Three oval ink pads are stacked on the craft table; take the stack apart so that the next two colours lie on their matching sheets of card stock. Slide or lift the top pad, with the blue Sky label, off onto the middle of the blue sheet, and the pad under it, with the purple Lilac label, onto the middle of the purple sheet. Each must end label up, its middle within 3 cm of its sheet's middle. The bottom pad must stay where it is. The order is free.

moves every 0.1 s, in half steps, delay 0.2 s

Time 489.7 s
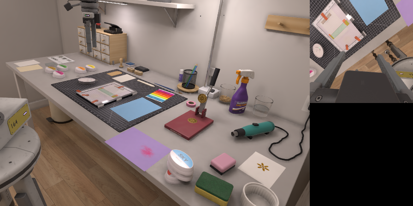C527 R434555478500600500503500400080e391469408

hold
R508502492500504500500
R517506481500508500500
R534514460500514500500
R551522439500518500500
R567526422500522500500
R575528414500524500500
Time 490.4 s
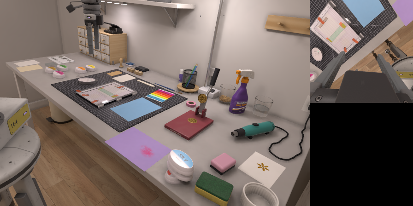C527 R442558470500600500493500400080e392468405

R575528412500524500500
R574530411500522500500
R574530411500522500500
R576530410500524500500
R578530411498524499500
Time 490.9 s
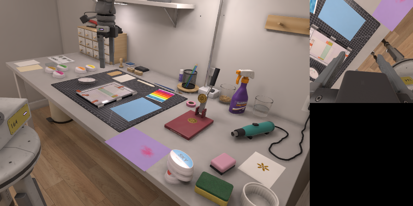C527 R458565450500600500475500403080e397468401

R575530412498524499500
R576530410498524499500
R575528412500522500500
R575530412501522498500
R575530412501522498500
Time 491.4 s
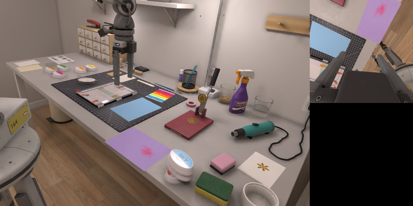C527 R477572428499600500456500410080e406471399

R574530411500524500500
R576530410500524500500
R575530412498524499500
R575528412499522497500
R575530412501522498500
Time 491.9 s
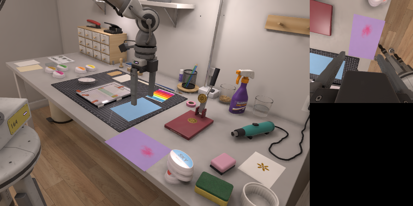C527 R498580403499600500437500422080e420477396

R575532412501522498500
R575536412500524500500
R574540416498524499500
R568548420498524499500
R560558429501522498500
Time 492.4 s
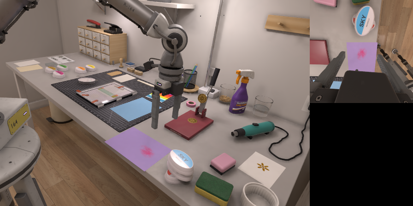C527 R516589382499600500423499437080e437490390

R543558449501520498500
R526550469501516498500
R510532491498510499500
R503514497
hold
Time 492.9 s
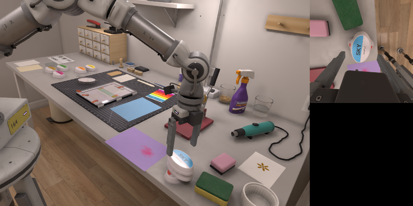C527 R524600372499600500415500447080e447501386

R500500500501500498500
R500500500
hold
R500502500
R503514499
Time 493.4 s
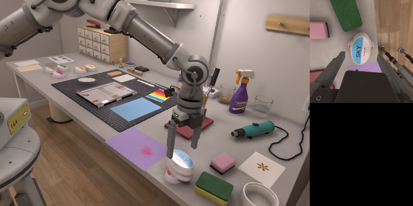C527 R524601372500600500415500448080e447501386

R503530499
R502544501
R500548500
R500540500
R500530500
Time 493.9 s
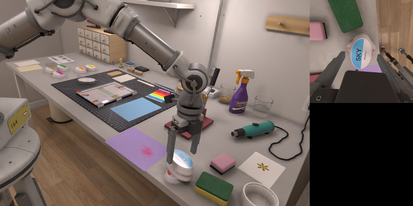C527 R524608372500600500415500448080e450505386

R500514500
hold
hold
R500500500500502500476
hold
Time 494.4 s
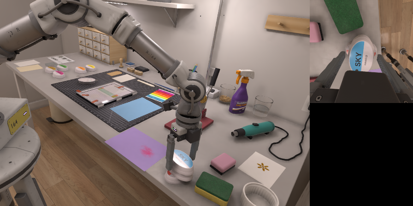C527 R524612372500600500415500448080e451507386

hold
hold
R500496500
R500482500
R500464500
R500454500
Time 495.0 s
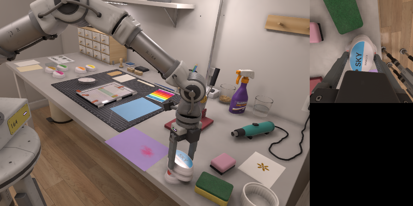C527 R524612372500600500414500449064e450506386

R500458500
R500474500
hold
hold
hold
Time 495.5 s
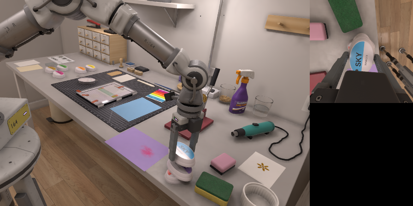C527 R524603372500600500414500449064e448503386

R494502515
R488502534
R477502560
R469502580
R462504597
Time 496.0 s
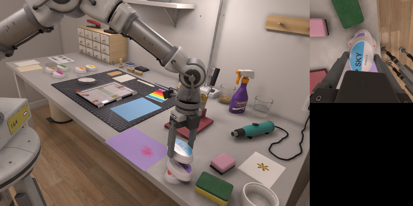C527 R522604378500600500414500449064e447501389

R459504604
R458504606
R458504606
R457506608e471492559
R457504608
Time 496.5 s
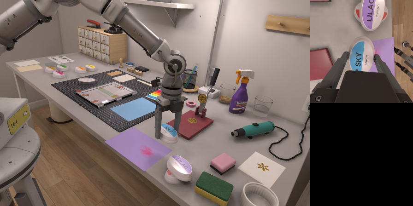C527 R511605406500600500414500449064e439496402

R457504608
R458504606
R459506609
R460504607
R458504606
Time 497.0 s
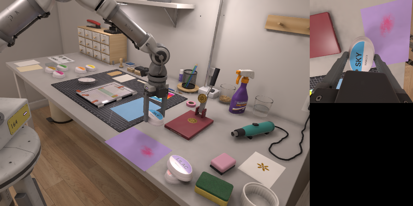C527 R502606430500600500414500449064e432495415

R458504606
R458506606
R459506609
R460512607
R460522602
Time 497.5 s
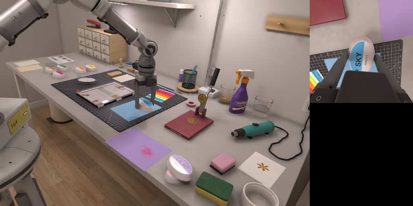C527 R492607457500600500414500449064e425498428

R464540591
R470554577
R481558546
R491550522
R498536506
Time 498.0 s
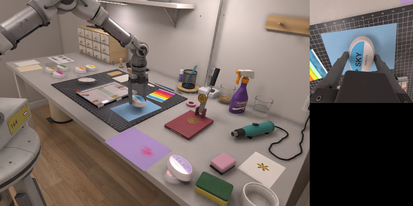C527 R484618478500600500414500449064e423508439

R501526503
R500514500
hold
hold
R500502500500500500516
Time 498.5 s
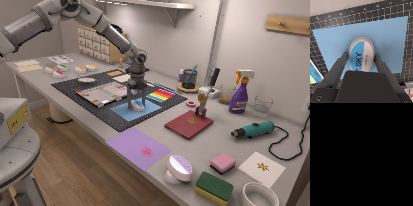C527 R484623478500600500414500449064e424511440

hold
hold
hold
R500490500
R500476500
R504452491
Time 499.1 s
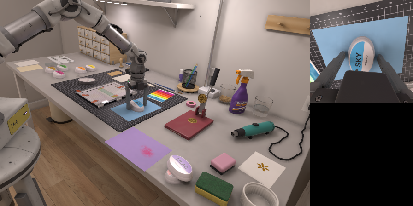C527 R484623478500600500414500449080e424511440

R509432473
R520430447
R531450420
R540472398
R544488388
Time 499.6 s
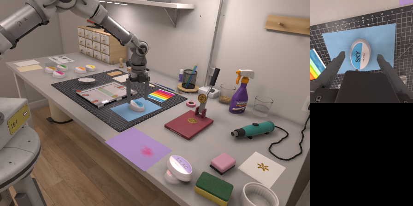C527 R486610472501600500414501449080e423501433

R542494388
R544498388
R545496387
R543496390
R543496390
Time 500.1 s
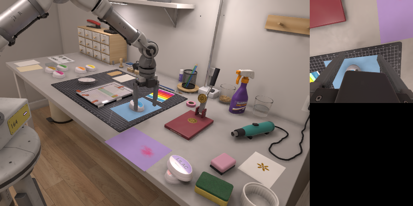C527 R498607441500600500414500449080e430496420

R544498388
R542498388
R542498388
R544496388
R543496390
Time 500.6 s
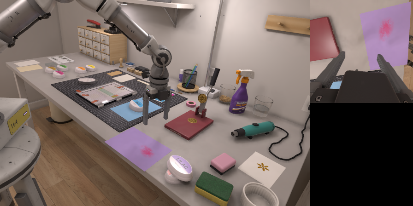C527 R508606413500600500414500449080e437495407

R544496388
R542498388
R542500394
R540502398
R533506414
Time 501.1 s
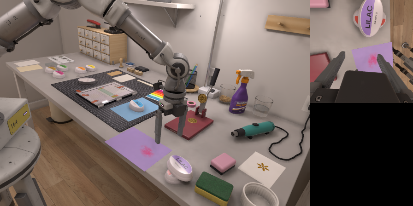C527 R519605386500600500414500449080e445500393

R523512438
R514512467
hold
R502502496
hold
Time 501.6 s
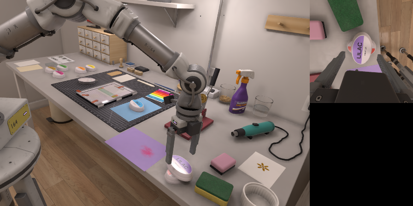C527 R524607372500600500414500449080e449505386

hold
R500512500
R500524500
R500538500
R500540500
R498536499
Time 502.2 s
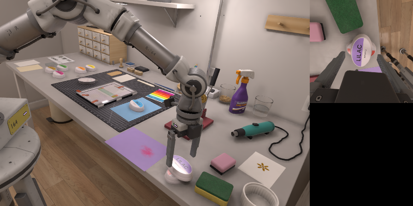C527 R524611372500600500414500449080e451507386

R500528500
R500514500
R500506500
hold
R500500500500500500476
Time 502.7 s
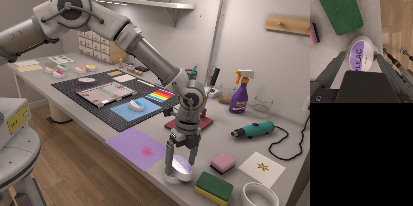C527 R524617372500600500414500449080e452510386

hold
hold
hold
R500498500
R500482500
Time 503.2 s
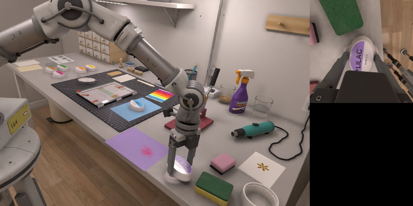C527 R524617372500600500414500449064e452510386

R500466500500500500490
R500456500
R500458500
R500472500
hold
hold
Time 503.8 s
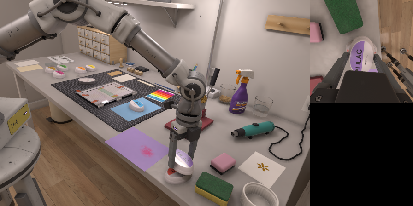C527 R524609372500600500414500449064e450505386

hold
R489500511
R474500526
R452500547
R435500564
